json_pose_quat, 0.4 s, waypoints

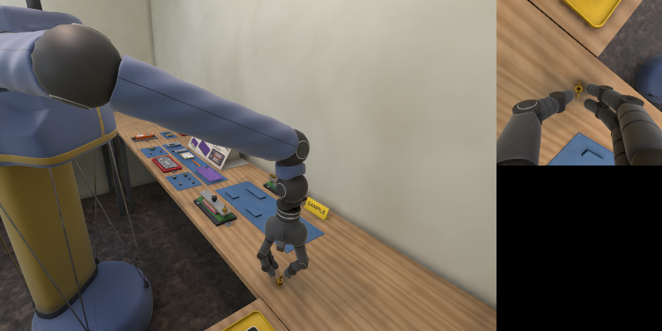R 923 -281 851, 0 1 -100, -98 19 0, 19, tips 0 -21 176, 15 20 178, -15 20 179. Base. Camera 906 -871 1422, -14 90 -41, 98 17 5
{"arm": {"position": [0.923, -0.281, 0.851], "rotation": [0.001, -0.637, 0.771, 0.004], "gripper": 0.019, "thumb": [0.000, -0.021, 0.176], "index": [0.015, 0.020, 0.178], "middle": [-0.015, 0.020, 0.179]}, "base": [0.000, 0.000, 0.000]}

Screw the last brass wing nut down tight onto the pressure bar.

{"arm": {"position": [0.924, -0.282, 0.830], "rotation": [0.002, -0.637, 0.771, 0.003], "middle": [-0.015, 0.020, 0.178]}}
